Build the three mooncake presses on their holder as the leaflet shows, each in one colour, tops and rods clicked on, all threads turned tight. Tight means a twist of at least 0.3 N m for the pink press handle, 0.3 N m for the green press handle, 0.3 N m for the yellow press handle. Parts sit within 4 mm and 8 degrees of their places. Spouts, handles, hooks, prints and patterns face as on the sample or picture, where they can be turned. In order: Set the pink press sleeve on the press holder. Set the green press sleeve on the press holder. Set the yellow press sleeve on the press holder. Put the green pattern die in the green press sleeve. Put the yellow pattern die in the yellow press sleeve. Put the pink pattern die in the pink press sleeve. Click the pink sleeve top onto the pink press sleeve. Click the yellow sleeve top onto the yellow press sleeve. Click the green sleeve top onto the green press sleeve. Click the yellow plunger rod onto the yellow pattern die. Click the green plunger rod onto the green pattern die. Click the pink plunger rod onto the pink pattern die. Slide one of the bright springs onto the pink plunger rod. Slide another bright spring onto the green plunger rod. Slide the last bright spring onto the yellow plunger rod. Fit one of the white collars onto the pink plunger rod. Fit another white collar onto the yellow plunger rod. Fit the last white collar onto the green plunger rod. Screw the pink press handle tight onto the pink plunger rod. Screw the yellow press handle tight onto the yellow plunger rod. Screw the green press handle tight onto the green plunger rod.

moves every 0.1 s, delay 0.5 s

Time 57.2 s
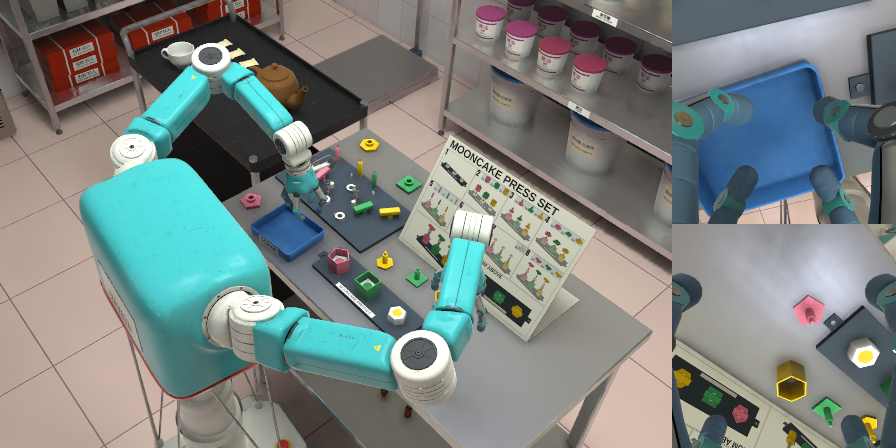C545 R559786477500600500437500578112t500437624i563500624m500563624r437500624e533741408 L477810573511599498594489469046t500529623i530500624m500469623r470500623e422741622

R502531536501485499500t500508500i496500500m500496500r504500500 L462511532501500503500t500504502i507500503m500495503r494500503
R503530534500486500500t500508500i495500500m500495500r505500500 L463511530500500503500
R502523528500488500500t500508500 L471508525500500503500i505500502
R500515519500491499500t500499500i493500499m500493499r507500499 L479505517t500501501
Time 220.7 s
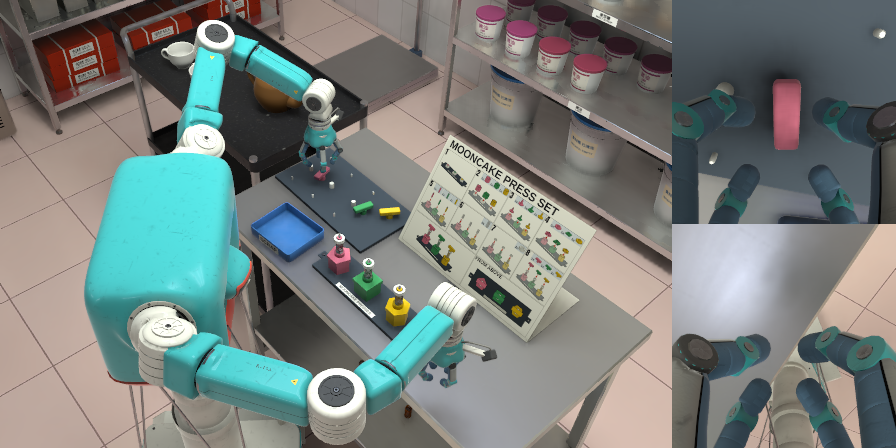C545 R550808452499600500408499460026t500480623i520500623m500520623r480500623e499755400 L487817626500600500599500516048t500531623i531500623m500469623r469500623e421736642

L500508500
hold
hold
Lt500495500i496500500m500504500r503500501
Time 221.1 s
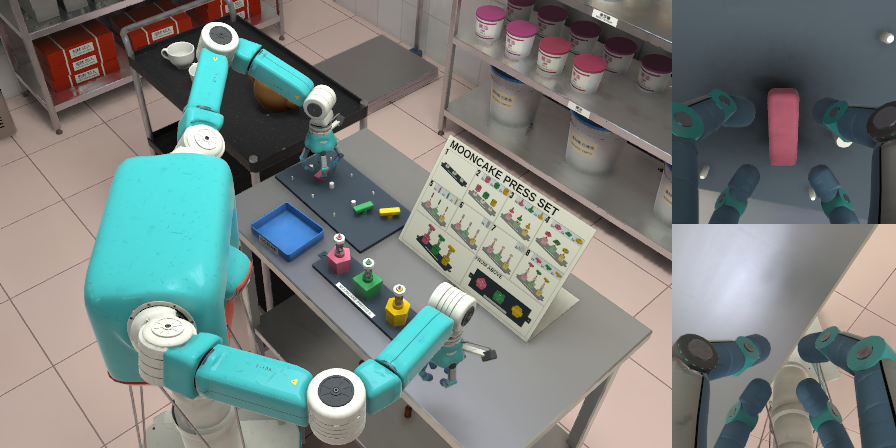C545 R550808452499600500408499460026t500480623i520500623m500520623r480500623e499755400 L487823626500600500599500516048t500531623i531500623m500469623r469500623e423738642

L499499500t500488500i489500500m500512500r511500501
Lt500488500i489500500
Lt500494500i490500500m500507500r508500500
Lt500497500i495500500m500505500r506500499
Lt500495498i494500498m500506498r507500497
